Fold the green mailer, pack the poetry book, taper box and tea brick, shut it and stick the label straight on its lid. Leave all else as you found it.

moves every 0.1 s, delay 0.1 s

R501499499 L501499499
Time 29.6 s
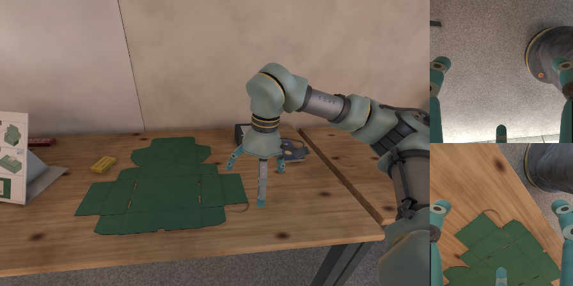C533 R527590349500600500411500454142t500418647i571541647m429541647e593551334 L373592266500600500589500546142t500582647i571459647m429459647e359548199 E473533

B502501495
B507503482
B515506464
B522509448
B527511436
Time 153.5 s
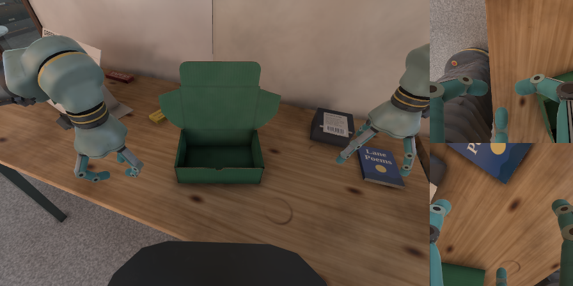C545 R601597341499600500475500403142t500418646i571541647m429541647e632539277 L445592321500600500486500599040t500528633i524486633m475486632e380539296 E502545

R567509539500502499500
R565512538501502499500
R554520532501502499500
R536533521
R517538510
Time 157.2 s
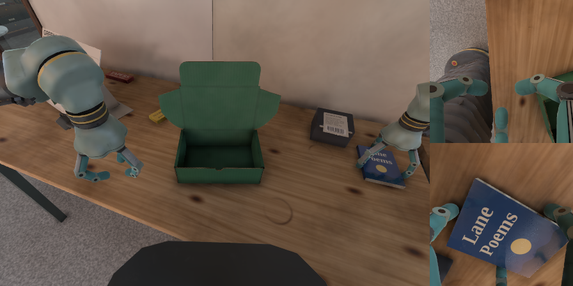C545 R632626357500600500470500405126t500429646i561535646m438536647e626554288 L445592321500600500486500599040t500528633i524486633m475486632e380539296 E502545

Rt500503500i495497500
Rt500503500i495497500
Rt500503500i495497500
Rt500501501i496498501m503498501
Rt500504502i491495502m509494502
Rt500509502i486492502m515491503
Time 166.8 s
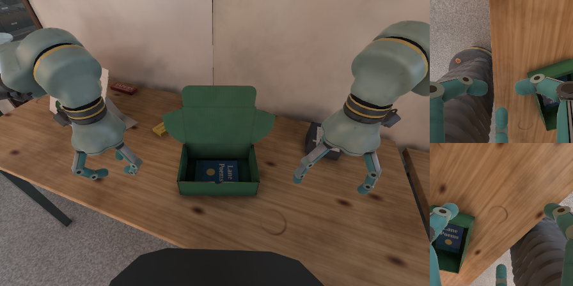C545 R560588318500600500480500402128t500428647i562536647m437536646e623533287 L445590321500600500486500599040t500528633i524486633m475486632e380539296 E502545

R500473499e500474501 L500473498e501474501
R500473499e500474501 L500473498e501474501
R500474499e499475501 L500474498e501475501
R500475499e499477501 L500475499e501477501
R500478499e500479501 L500478499e501479501
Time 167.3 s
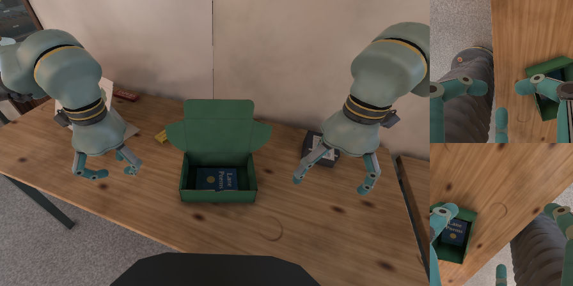C545 R560588318500600500480500402128t500428647i562536647m437536646e623533288 L445591321500600500486500599040t500528633i524486633m475486632e380539296 E502545

R500480499e500481502 L500480499e501480502
R500485498e500484502 L500485499e501484502
Re500490502
hold
R500499499
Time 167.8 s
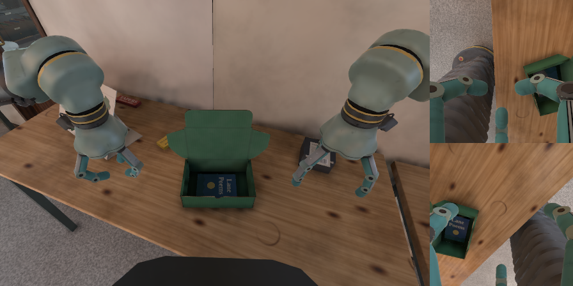C545 R560590318500600500480500402128t500428647i562536647m437536646e623533288 L445593321500600500486500599040t500528633i524486633m475486632e380540296 E502545

hold
hold
hold
B501501501
B503508508
B506520520
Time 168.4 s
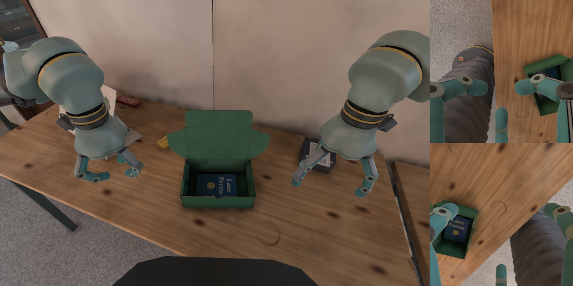C545 R560590318500600500480500402128t500428647i562536647m437536646e623533288 L445593321500600500486500599040t500528633i524486633m475486632e380540296 E502545

B509534533
B513547544
B516557553
B517563560
B517566564
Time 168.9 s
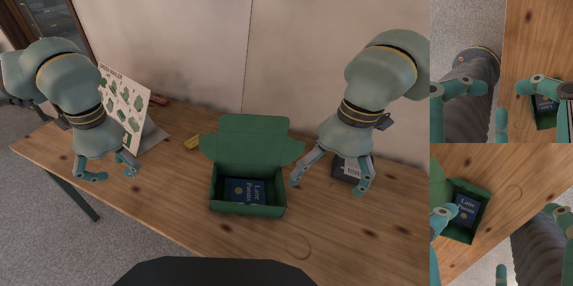C545 R558590319500600500480500402128t500428647i562536647m437536646e620533289 L443593321500600500485500599040t500528633i524486633m475486632e377540295 E502545

B517567564
B517564561
B515558556
B513549548
B510538538
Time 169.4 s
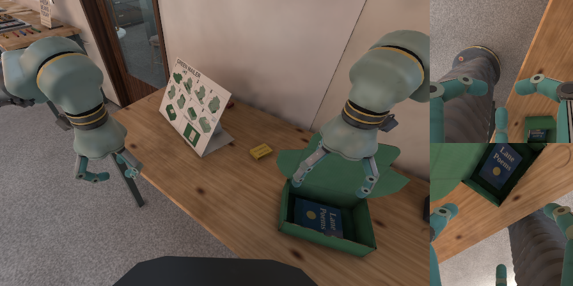C545 R560590318501600500480500402128t500428647i562536647m437536646e625533287 L445593320500600500486500599040t500528633i524486633m475486632e380540295 E502545

B507525525
B504512512
B506505507
B512506513
B523513526
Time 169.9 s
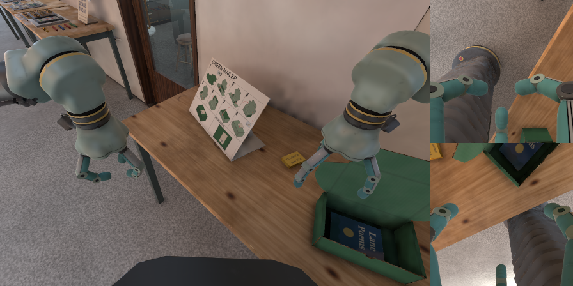C545 R562590318501600500480500402128t500428647i562536647m437536646e626534287 L447593320500600500486500599040t500528633i524486633m475486632e382539297 E502545

B533520537
B541526546
B547531553
B551534558
B553534560
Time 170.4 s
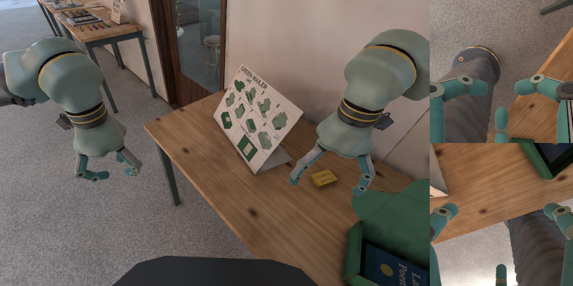C545 R559590319500600500480500402128t500428647i562536647m437536646e622533289 L444593321500600500485500599040t500528633i524486633m475486632e379540296 E502545

B551533560
B549532558
B545529552
B539525545
B531519535
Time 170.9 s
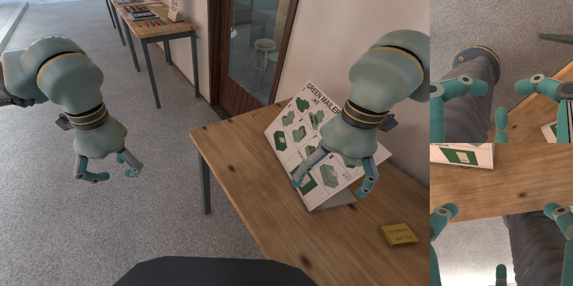C545 R560590318500600500480500402128t500428647i562536647m437536646e623533287 L445593320500600500486500599040t500528633i524486633m475486632e379540295 E502545

B521513525
B511507513
B506502506
B509498508
B517495516
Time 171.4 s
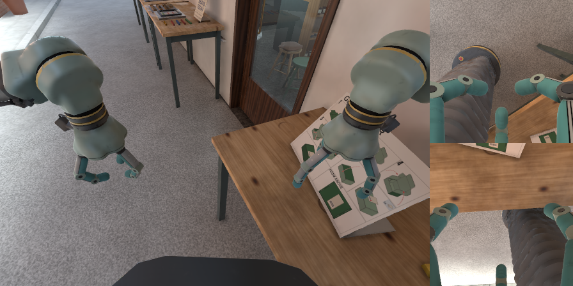C545 R561590317501600500480500402128t500428647i562536647m437536646e625533286 L446593319500600500486500599040t500528633i524486633m475486632e381539295 E502545

B527494525
B535494532
B543493538
B548493543
B552492547
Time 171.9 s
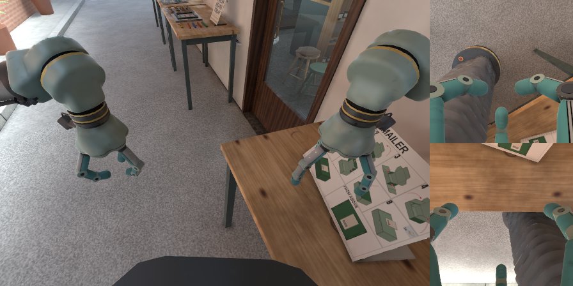C545 R560590319500600500480500402128t500428647i562536647m437536646e623533289 L445593322500600500486500599040t500528633i524486633m475486632e380540297 E502545

B554492550
B555491551
B555491550
B553491548
B549492545
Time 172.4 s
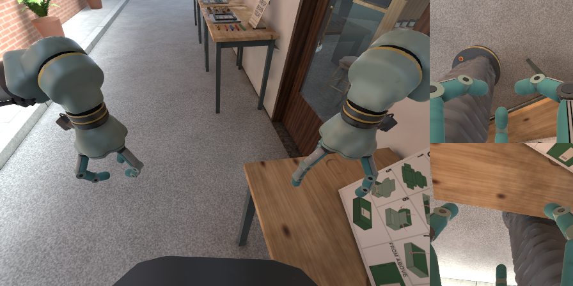C545 R560590318500600500480500402128t500428647i562536647m437536646e623533288 L445593321500600500486500599040t500528633i524486633m475486632e379540296 E502545

B544493541
B538494535
B531494528
B522496520
B513497512
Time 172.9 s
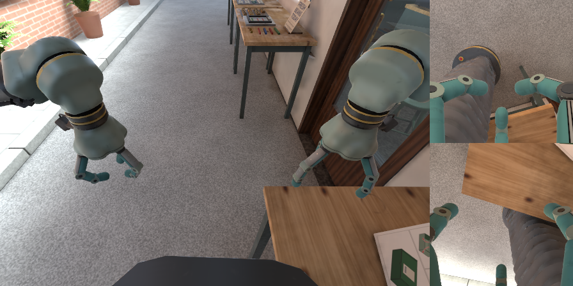C545 R560590317500600500480500402128t500428647i562536647m437536646e624533286 L445593320500600500486500599040t500528633i524486633m475486632e379539294 E502545

hold
hold
hold
L500499499
hold
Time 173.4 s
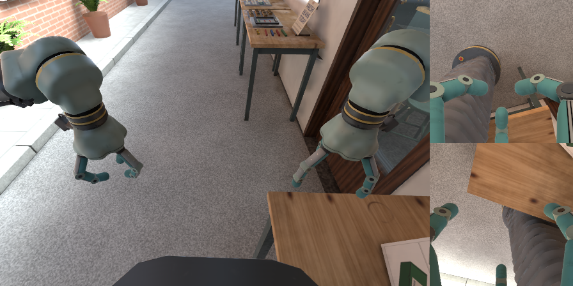C545 R560590318500600500480500402128t500428647i562536647m437536646e624533288 L445592320500600500486500599040t500528633i524486633m475486632e379540296 E502545

hold
hold
hold
hold
hold
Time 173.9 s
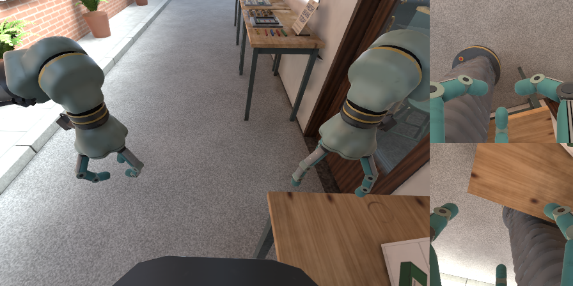C545 R560590318500600500480500402128t500428647i562536647m437536646e623533287 L445593320500600500486500599040t500528633i524486633m475486632e380540296 E502545

hold
hold
R521497508502505500500t500507500i495498500m506497500
R542495516504511499500t500512500i491495500m511494500
R560493523505516499500t500511500i491495500m511494500
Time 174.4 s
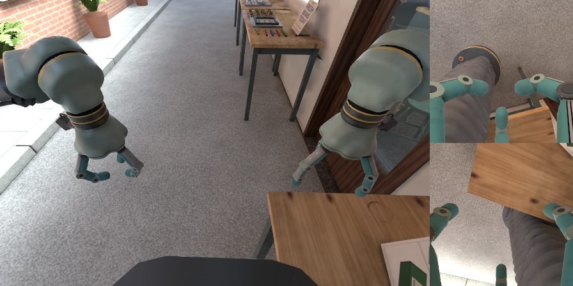C545 R561590319500600500480500402126t500429647i561535647m439535646e624533287 L445593321500600500486500599040t500528633i524486633m475486632e380540296 E502545

R563493523505517499500t500507500i491495500m509495500
R563493523505516499500t500504500i497498500m505497500
R562492523506516498500t500504499i497498499
R563493519506517498500t500496500i498499500m504498500
R564493514506517497500t500500501i491495500m508495500
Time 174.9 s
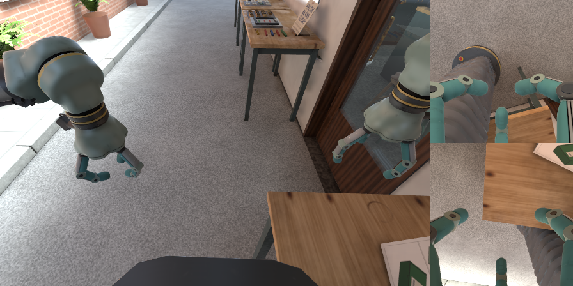C545 R587587330502600507457507410099t500442647i551529647m451528646e633535273 L445593321500600500486500599040t500528633i524486633m475486632e379540296 E502545

R565493505505517497500t500500501i499500500m501500500
R565493496504517497500t500506500i495497500m503498500
R564493487504517497500t500503499i503501500m496502500
R563494479504517497500i502501500
R561495473504516497500
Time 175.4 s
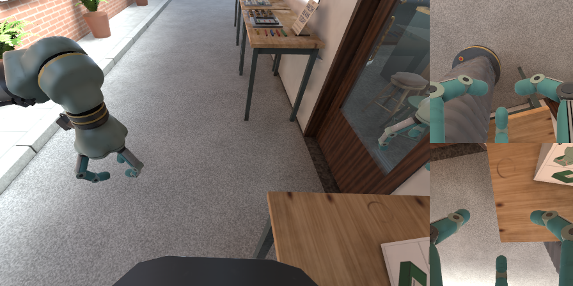C545 R616585332508599513436515425091t500444647i546526647m455526646e639539261 L445593321500600500486500599040t500528633i524486633m475486632e379540296 E502545

R559495470503516497500
R558495468503515497500
R558495468503515497500
R558495467503515497500
R556495465503516497500
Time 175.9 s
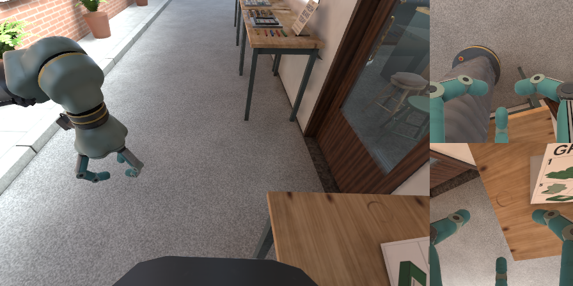C545 R643583320515598515421521443095t500444646i548528647m452528646e644545244 L445593321500600500486500599040t500528633i524486633m475486632e379540296 E502545

R554495461502516497500
R550496457502516498500
R545497451501516499500
R539498447501516500500
R533498442500517500500
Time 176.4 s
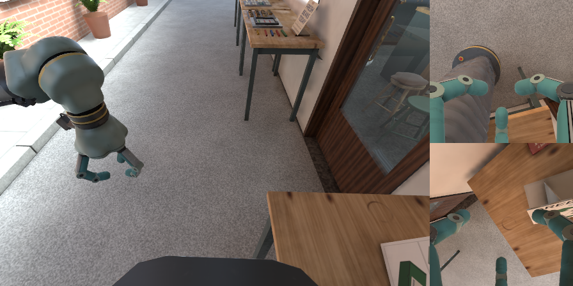C545 R666582304521597515410525464095t500444646i548528647m452528646e645553231 L445593321500600500486500599040t500528633i524486633m475486632e379540296 E502545

R527499439499517501500
R524499437499516502500e495503460
R522500436499516502500e493496457
R522500435499516502500e492489457
R522503437499516503500e490489459
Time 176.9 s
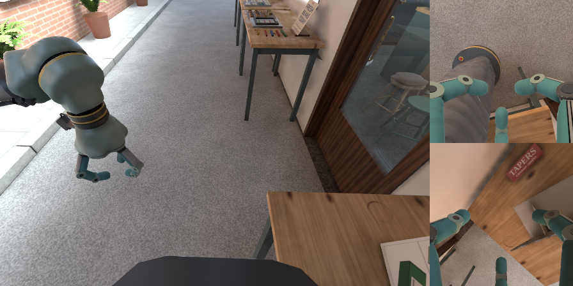C545 R679583278522597509404523487095t500444646i548528647m452528646e643557214 L445593321500600500486500599040t500528633i524486633m475486632e379540296 E502545

R521515444498514507500e491489467
R519530454497512511500e494490478
R515548469496509515500e498494493
R511554482497506516500e502499507
R505541492498504512500
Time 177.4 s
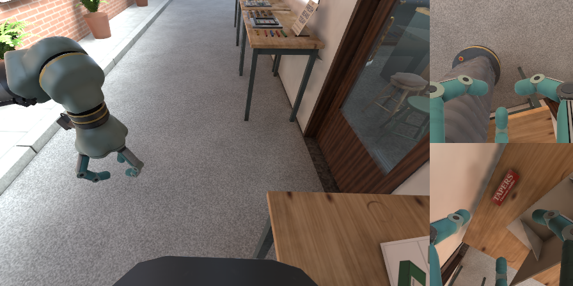C545 R688592256511599502401511506095t500444646i548528647m452528646e640553201 L445593321500600500486500599040t500528633i524486633m475486632e380540297 E502545

R501520497
hold
R498498498500500500500
hold
R499498499
